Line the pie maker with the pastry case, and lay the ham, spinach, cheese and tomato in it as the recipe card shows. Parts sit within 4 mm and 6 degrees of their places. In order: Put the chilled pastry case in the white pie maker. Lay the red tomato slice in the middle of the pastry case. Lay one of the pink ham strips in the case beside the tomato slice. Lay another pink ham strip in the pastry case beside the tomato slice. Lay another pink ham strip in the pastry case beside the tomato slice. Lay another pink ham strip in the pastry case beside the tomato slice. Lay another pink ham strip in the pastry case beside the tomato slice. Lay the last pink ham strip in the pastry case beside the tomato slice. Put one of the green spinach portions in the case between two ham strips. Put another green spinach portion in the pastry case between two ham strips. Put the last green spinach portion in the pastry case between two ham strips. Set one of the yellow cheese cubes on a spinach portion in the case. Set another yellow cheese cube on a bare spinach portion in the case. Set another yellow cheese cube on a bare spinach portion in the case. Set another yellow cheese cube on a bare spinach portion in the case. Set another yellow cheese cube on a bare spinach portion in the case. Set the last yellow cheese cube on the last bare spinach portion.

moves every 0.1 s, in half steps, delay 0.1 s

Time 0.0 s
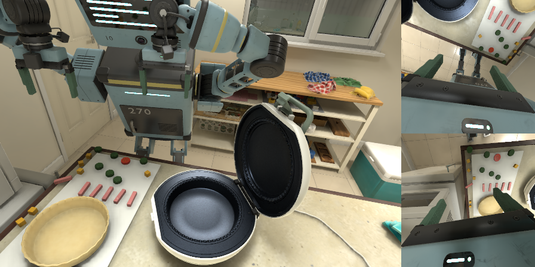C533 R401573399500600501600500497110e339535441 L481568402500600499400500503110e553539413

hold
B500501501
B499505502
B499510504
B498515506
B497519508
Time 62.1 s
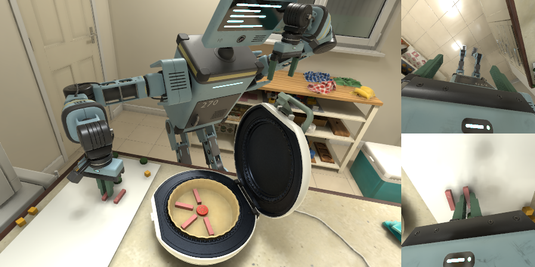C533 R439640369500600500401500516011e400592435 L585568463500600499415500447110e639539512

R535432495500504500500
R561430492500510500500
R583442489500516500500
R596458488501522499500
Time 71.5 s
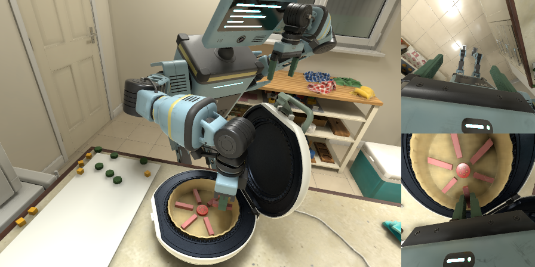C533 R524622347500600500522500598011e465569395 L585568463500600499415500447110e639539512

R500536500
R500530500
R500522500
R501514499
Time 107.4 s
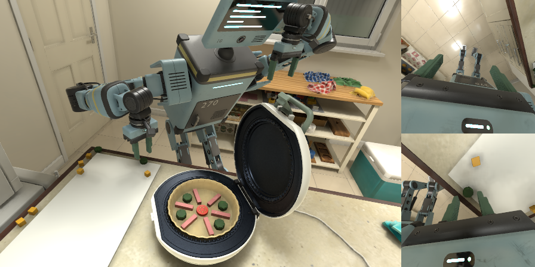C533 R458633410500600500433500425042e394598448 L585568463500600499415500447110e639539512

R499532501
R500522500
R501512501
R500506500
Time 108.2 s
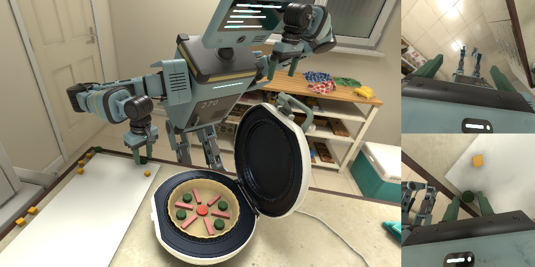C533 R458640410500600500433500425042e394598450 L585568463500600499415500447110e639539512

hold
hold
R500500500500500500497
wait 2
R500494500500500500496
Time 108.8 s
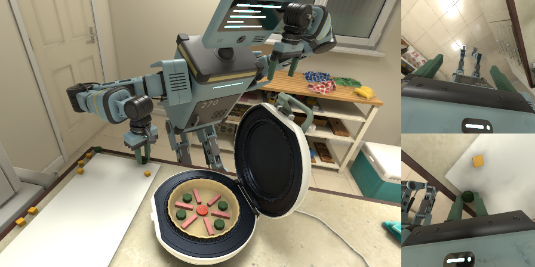C533 R458640410500600500434500425026e394598450 L585568463500600499415500447110e639539512

R501472499500500500509
R508448494500500500490
R529432476501496499500
R552428458503490497509
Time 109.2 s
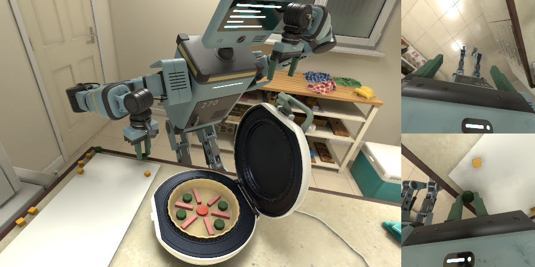C533 R459632409500600500434500425025e395598448 L585568463500600499415500447110e639539512

R569440444504482499500
R567460446504480499500
R539482468
R511494491
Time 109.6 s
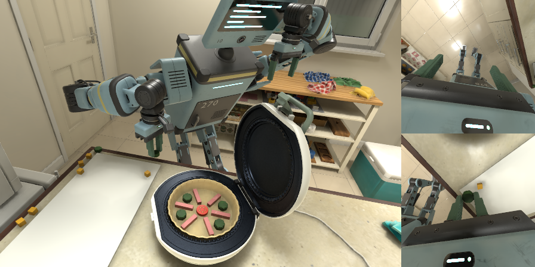C533 R473621398501600503444503417026e404588429 L585568462500600499415500447110e639538512

R499500501499500499500
hold
hold
R513488490
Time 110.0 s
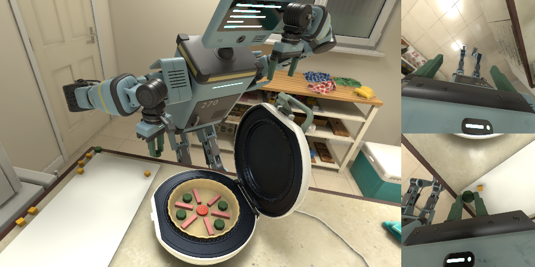C533 R473621398502600502444503417026e405587427 L585568463500600499415500447110e639539512

R528478477500498500500
R552482458501492499500
R572492441504486499500
R581498434504478499500
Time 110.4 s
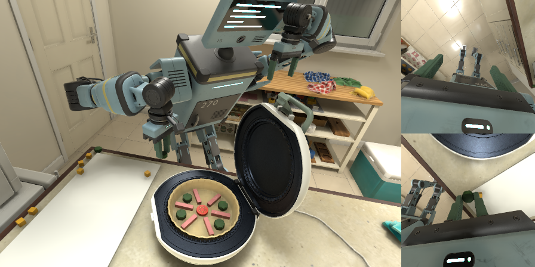C533 R481617391502600503447504415026e410582421 L585568463500600499415500447110e639539512

R584500434504474496500
R584500434504474496500e581472443
R581498434506474497500e587482445
R580500436506474497500
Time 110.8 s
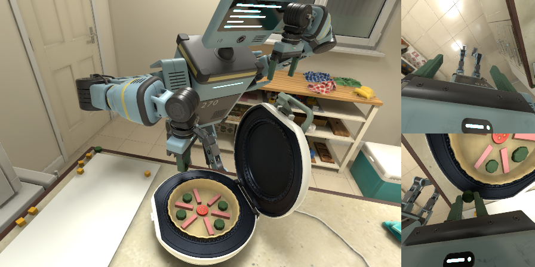C533 R499617377503600508464509407026e426574408 L585568463500600499415500447110e639538512

R574500438504476499500
R560500450501484499500
R542500466500492497500
R521500481
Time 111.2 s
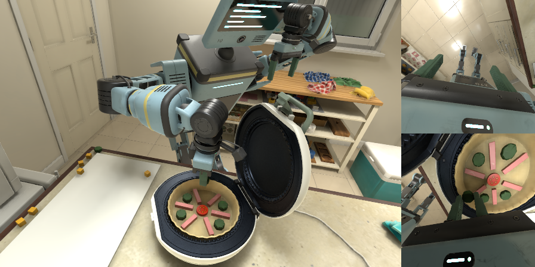C533 R513617365503599512478512403026e445570399 L585568462500600499415500447110e639538512

hold
hold
hold
R500520497
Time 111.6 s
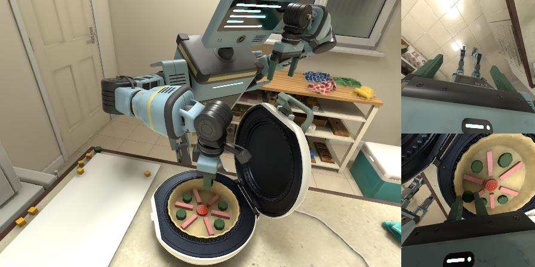C533 R515617364503599512478512403026e448570398 L585568463500600499415500447110e639538512

R499540496
R499546499e499520496
R500538503500498500500e497518497
R500530503e497518497
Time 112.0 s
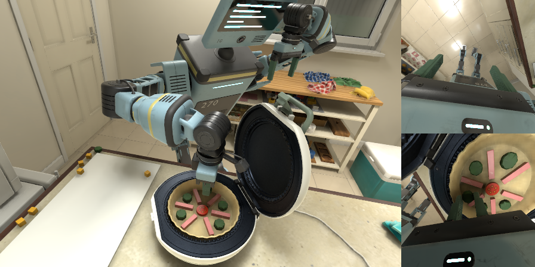C533 R515625363503599512478512403026e448572398 L585568462500600499415500447110e639539512

R501520501e499510499
R501514501
R499510501
hold
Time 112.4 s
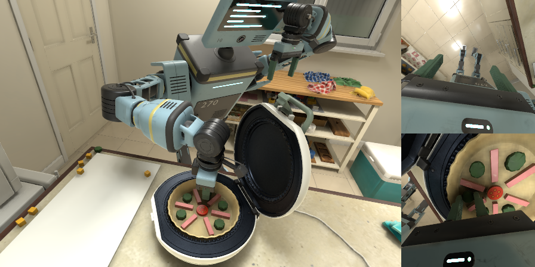C533 R515629364503599512479512403026e448574397 L585568463500600499415500447110e639538512

R500502500
hold
hold
R500502500500500500504
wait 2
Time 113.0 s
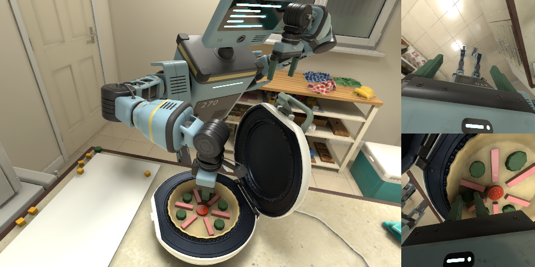C533 R515629364503599512479512403027e448575397 L585568463500600499415500447110e639538512

hold
R500484500
R500458500
R492436506
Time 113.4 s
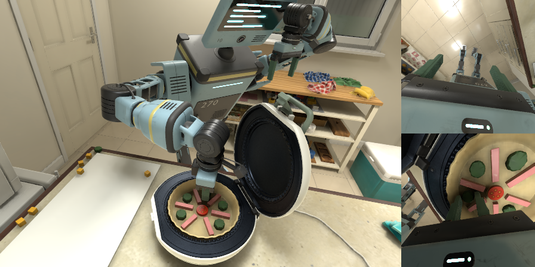C533 R515628364503599512479512403030e448574397 L585568462500600499415500447110e639538512

R472428517
R448444530e452488520
R426474545499500501500e427512529
R410496552
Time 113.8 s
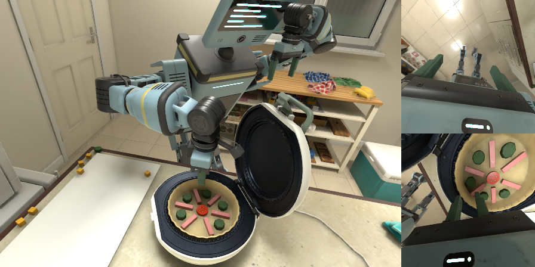C533 R509615367503599511479512403030e442570400 L585568463500600499415500447110e639538512

R406500553499500501500
R407500555499500501512
R409500556497500500500
R407500555497500500500
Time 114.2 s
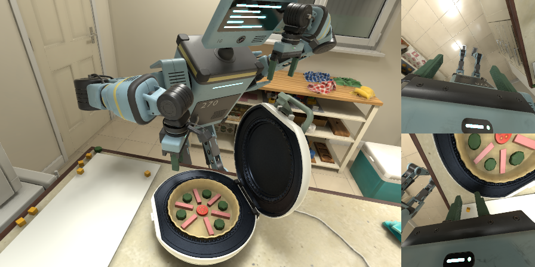C533 R490614379502600510479510403033e423575410 L585568463500600499415500447110e639539512

R406502553497500503500
R407502552
R409500553499498501500
R413500552499498501500e450552571
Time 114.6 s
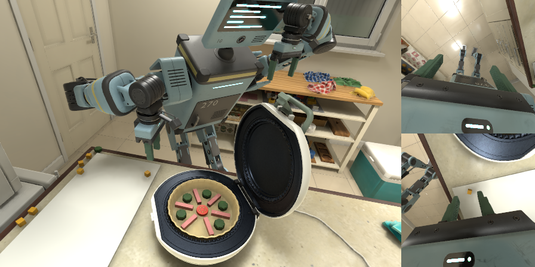C533 R470614390502600507479507403042e407584425 L585568463500600499415500447110e639539512

R421500546499500501500e458534571
R428502542499500501500e461514574
R424502543499500501500e460502590 Le499500501
R414500550497500503500e461500605 Le497502500
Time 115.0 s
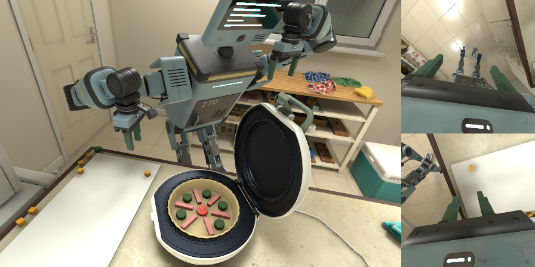C533 R453614401502600505479505402042e397592441 L585568463500600499415500447110e639538512

R409498553e469498615
R407500555499498501500e477500615
R406500553497498500500e487504616
R407500552496500501500e496504613
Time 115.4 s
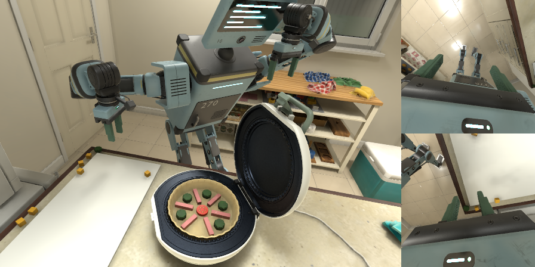C533 R433614412501600503480503402042e390592465 L585568463500600499415500447110e639538512

R414516550e504510602
R423536545499500501500e510502605
R444562532499500501500e514502586
R466580520499500501500e515514559
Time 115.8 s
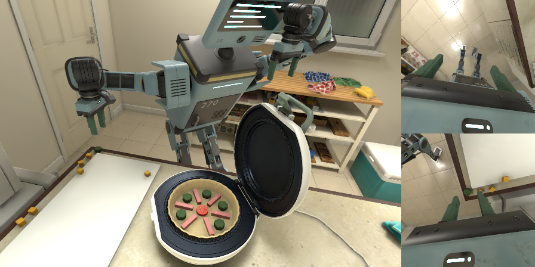C533 R415618423501600501480501402042e390594489 L585568463500600499415500447110e639538512

R486576509
R494558503499500501500
R499534499
hold
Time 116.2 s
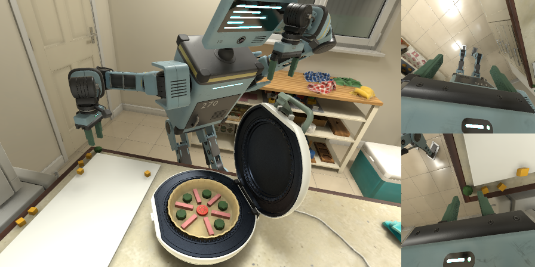C533 R410633426500600500480500402042e393597498 L585568463500600499415500447110e639538512

hold
hold
R500516503
R501530504
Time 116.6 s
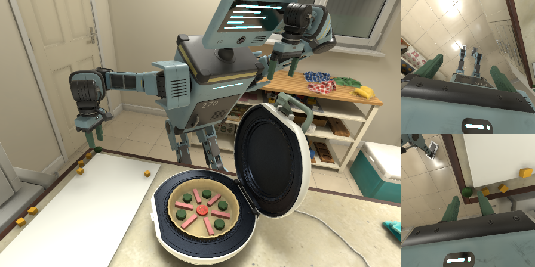C533 R410635425500600500480500402042e393598498 L585568463500600499415500447110e639538512

R500530503
R500522500
R500514500
R500508500
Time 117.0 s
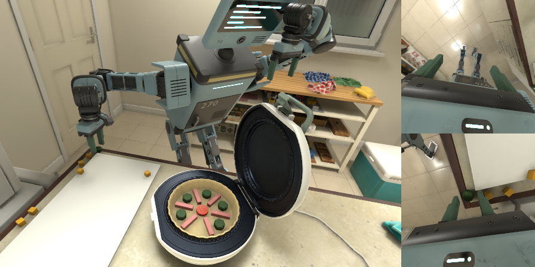C533 R410640426500600500480500402042e393599500 L585568463500600499415500447110e639538512

hold
R500500500
R500500500500500500483
hold
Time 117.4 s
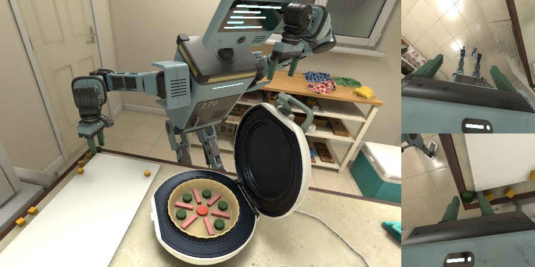C533 R410641426500600500480500402042e393600500 L585568463500600499415500447110e639538512

hold
hold
R500494500
R501472499
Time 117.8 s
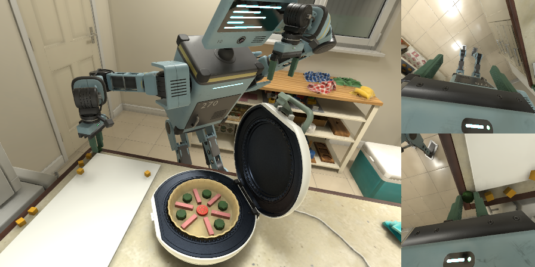C533 R410641426500600500480500402027e393600500 L585568463500600499415500447110e639538512

R508446494
R525430477
R545424460
R562436443499500499500
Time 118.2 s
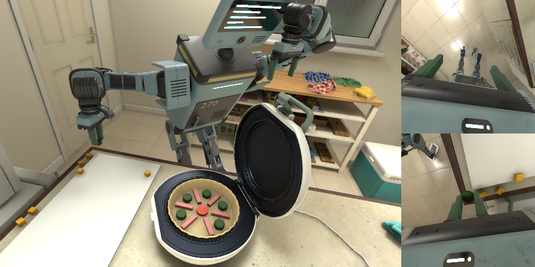C533 R414629423500600500480500402027e392597495 L585568463500600499415500447110e639538512

R571452433497500500500
R578466428e496468384
R581476426497500500500
R583486424e516490378
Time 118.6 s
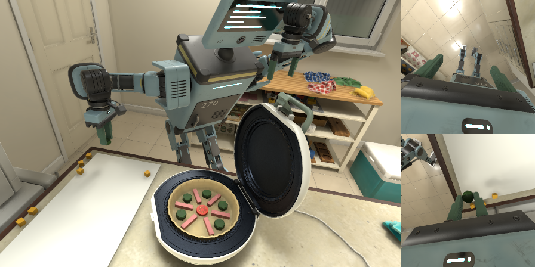C533 R429619408499600498480498402027e389591472 L585568463500600499415500447110e639538512

R584490423496500499500e524500381
R584494423494500500500e533500384
R583496424e541494389
R581496423496502501500e546484399
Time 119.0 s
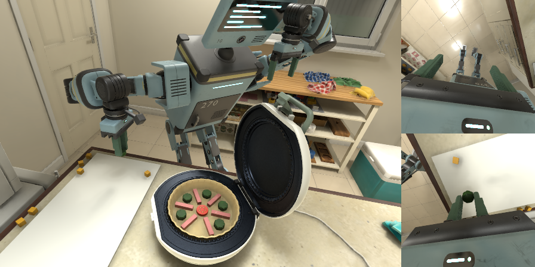C533 R447617391499600496480495402027e394589447 L585568462500600499415500447110e639538512

R583500424e553482406
R583500424494500500500e557480413
R583500424e563478419
R581500423494500500500e567470426 Le500496503
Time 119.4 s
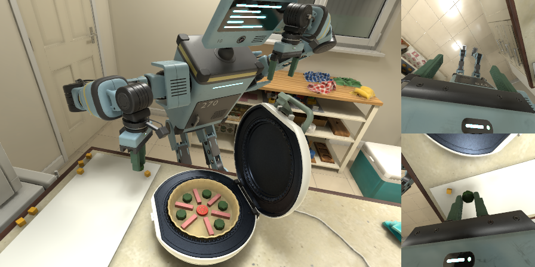C533 R465617375498600493479493402027e406586425 L585568462500600499415500447110e639538512

R581500423 Le500504497
R581498423494500500500e577466438
R583500424
R581498423494500500500
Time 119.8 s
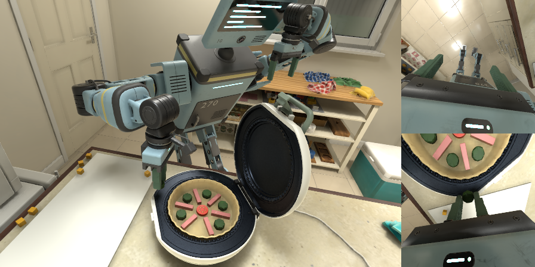C533 R483617358498600491479491403027e422579410 L585568462500600499415500447110e639538512

R581500423
R580500424497500500500e599484457
R576500429497500500500e597494464
R559500443
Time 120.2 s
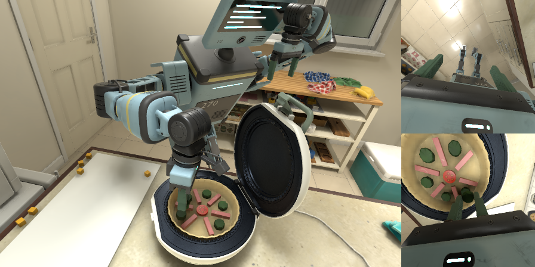C533 R501617342497599489479489403027e442573399 L585569462500600499415500447110e639539512

R542498460
R521502479
hold
hold
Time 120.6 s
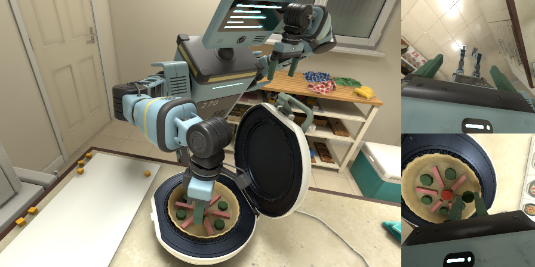C533 R509617335497599489479488403027e457573395 L585568463500600499415500447110e639539512

hold
hold
hold
R500518503
R500538506500502500500
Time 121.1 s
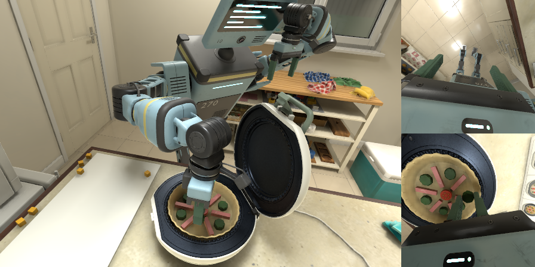C533 R509617335497599488479488403027e456573395 L585568463500600499415500447110e639539512

R500546503
R500538497
R500530497
R499522499
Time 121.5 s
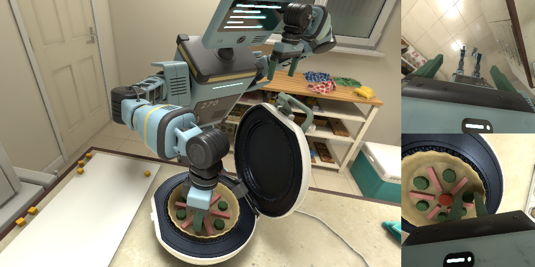C533 R509626335497599488478488403027e455576395 L585568462500600499415500447110e639539512

R499514499
R499508499e499512501
hold
hold
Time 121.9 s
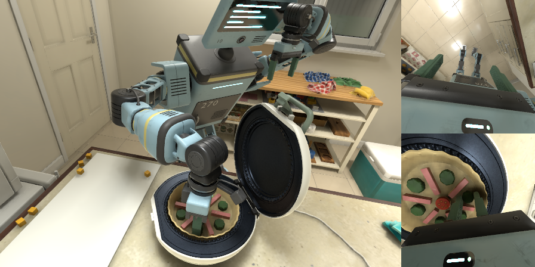C533 R509629335497599488478488403027e455577395 L585568463500600499415500447110e639538512

hold
R500502500500500500504
hold
R499486501
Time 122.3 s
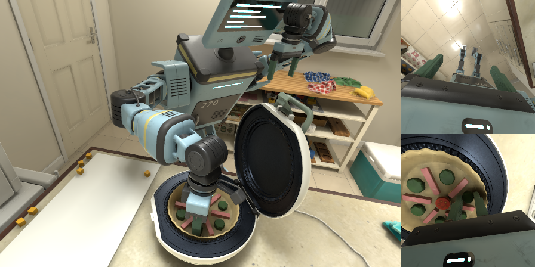C533 R508629335497599488478488403031e455578395 L585568463500600499415500447110e639538512

R493460504
R473450516
R440462533
R416478546
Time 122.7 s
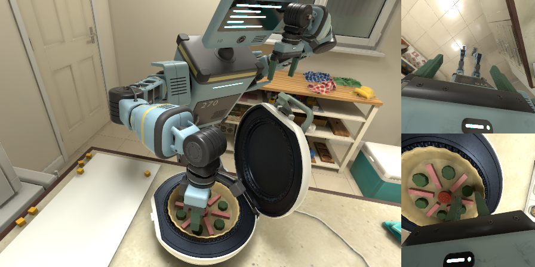C533 R506623336497599488478488403031e452575396 L585568462500600499415500447110e639538512

R407490552503500500500e404510538
R407498552504500499500e409518542
R407500552504502499500e411522548
R406500553504502499500e419520552
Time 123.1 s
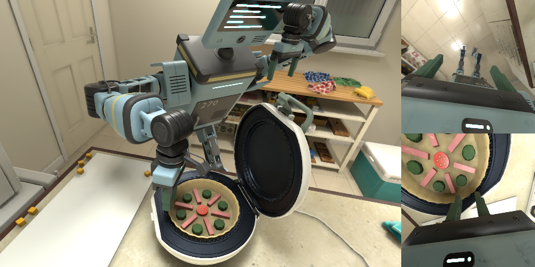C533 R487620347498599489478489403031e432576404 L585568463500600499415500447110e639538512

R406502553506502500500e424524555
R406500553
R407500552506502500500
R407500552
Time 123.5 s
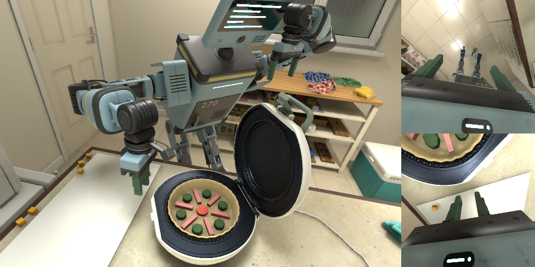C533 R467620358499600492476492403031e415582416 L585568463500600499415500447110e639538512

R407500552506502500500
R406500553
R407502552504502499500
R407506552e460532573
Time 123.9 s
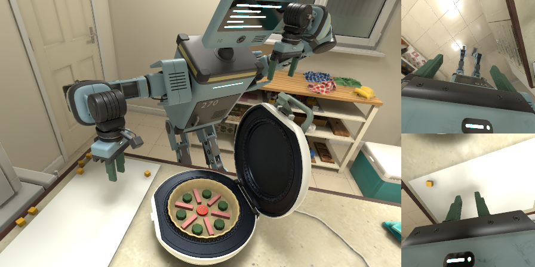C533 R444620371499600495475495403031e400591434 L585568463500600499415500447110e639538512

R407508552506500500500e465528572
R409514553e471526572
R410520552504502501500e474520575
R414528548503502500500e478510574
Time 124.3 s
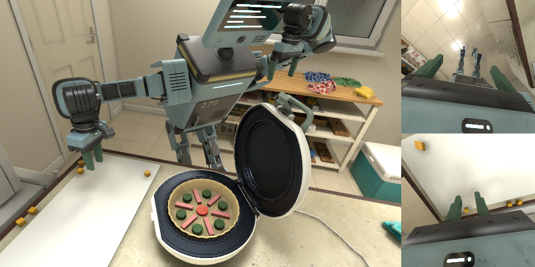C533 R427621381500600498475498403031e395595446 L585568463500600499415500447110e639538512

R421540543503502500500
R440546533
R465548519
R486534509
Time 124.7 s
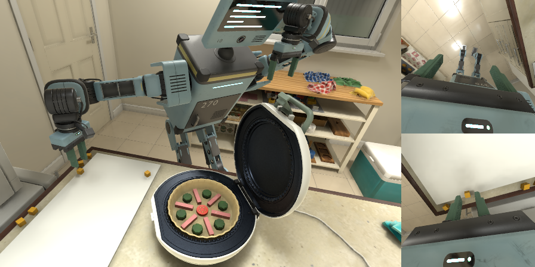C533 R410629390500600499474499404031e391598461 L585568463500600499415500447110e639538512

R496516501
R500504500
hold
hold
